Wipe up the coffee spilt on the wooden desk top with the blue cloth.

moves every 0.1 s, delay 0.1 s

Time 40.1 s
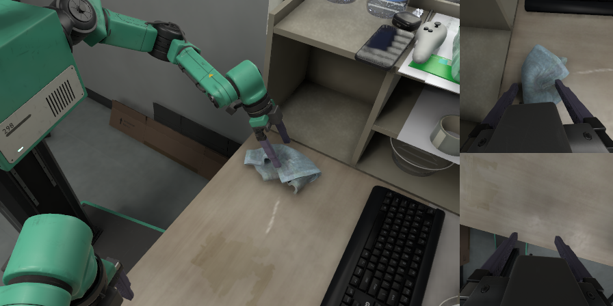C548 R455642290500600500462500407080e385596281 L535669403545588482462500407080e457627467

L488456505
L489457505
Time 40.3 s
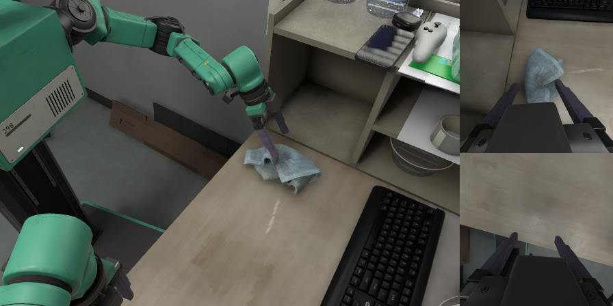C548 R455642290500600500462500407080e385596281 L533660404545588482462500407080e457624469

L490462504e504486505
L493473503
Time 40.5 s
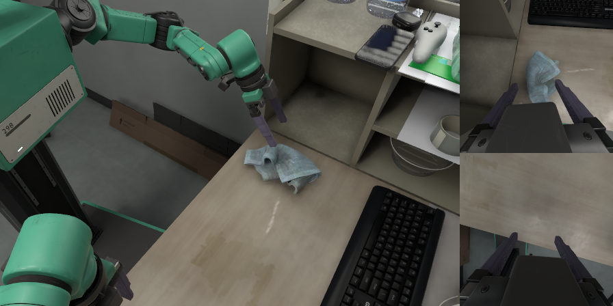C548 R455642290500600500462500407080e385596281 L531652405545588482462500407080e458621470

L495484502
L497492501
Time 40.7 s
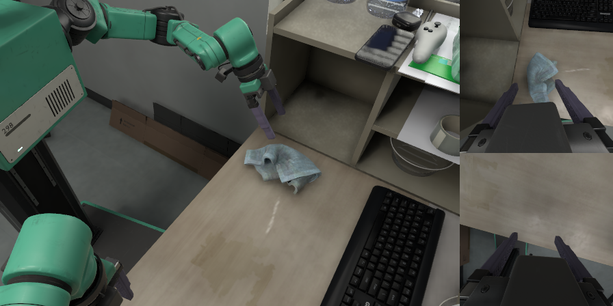C548 R455642290500600500462500407080e385596281 L530648405545588482462500407080e458620471

L499497501
hold
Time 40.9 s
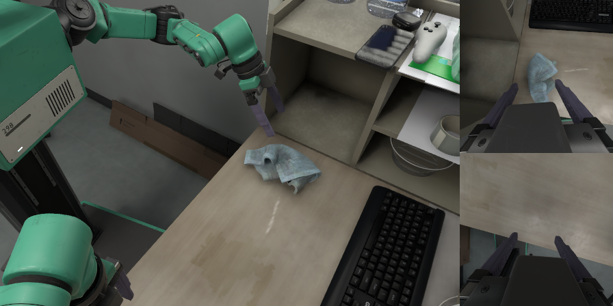C548 R455642290500600500462500407080e385596281 L530648405544588482462500407080e458619471

hold
hold
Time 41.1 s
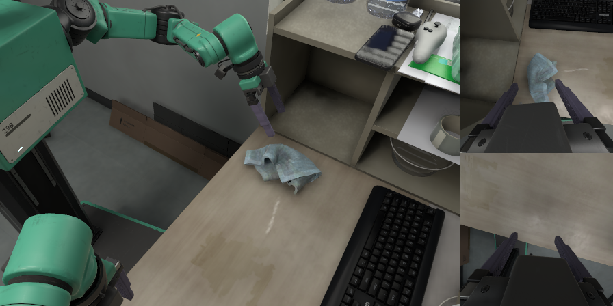C548 R455642290500600500462500407080e385596281 L530648405544588482462500407080e458619471

hold
hold
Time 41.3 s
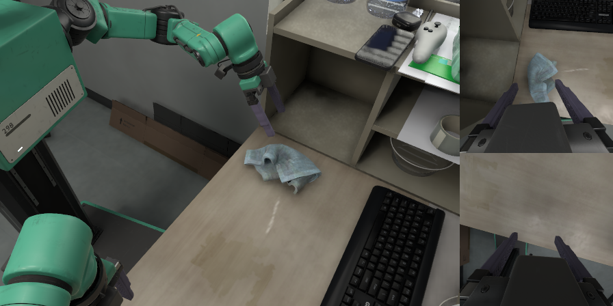C548 R455642290500600500462500407080e385596281 L530648405544588482462500407080e458619471

hold
hold
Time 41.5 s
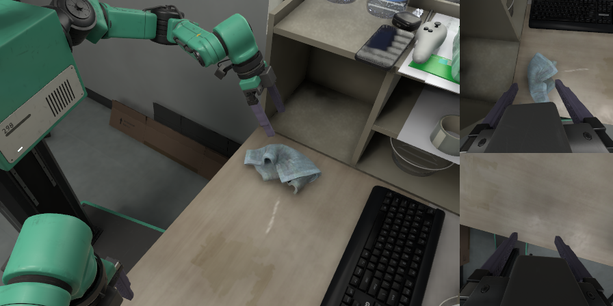C548 R455642290500600500462500407080e385596281 L530648405544588482462500407080e458619471

hold
hold
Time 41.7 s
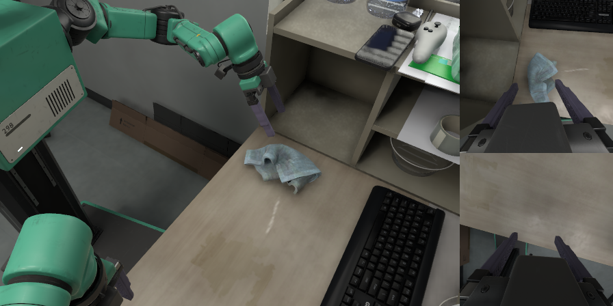C548 R455642290500600500462500407080e385596281 L530648405544588482462500407080e458619471

hold
hold
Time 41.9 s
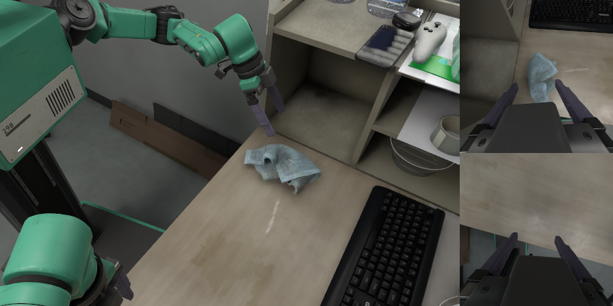C548 R455642290500600500462500407080e385596281 L530648405544588482462500407080e458619471

hold
hold
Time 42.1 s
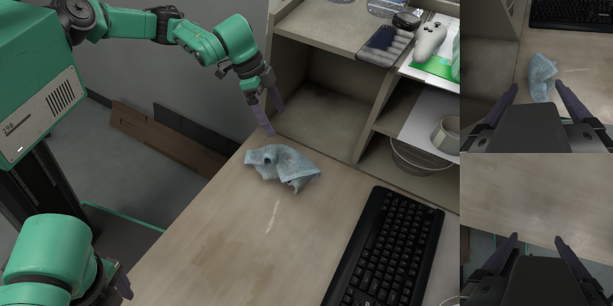C548 R455642290500600500462500407080e385596281 L530648405544588482462500407080e458619471

hold
hold
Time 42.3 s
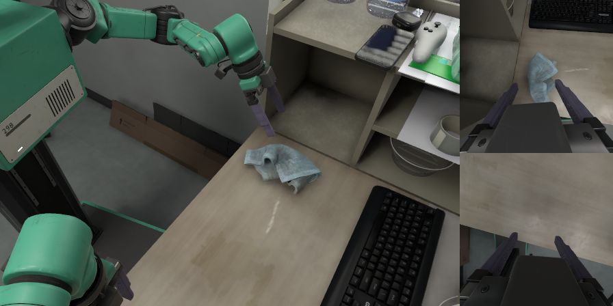C548 R455642290500600500462500407080e385596281 L530648405544588482462500407080e458619471

done
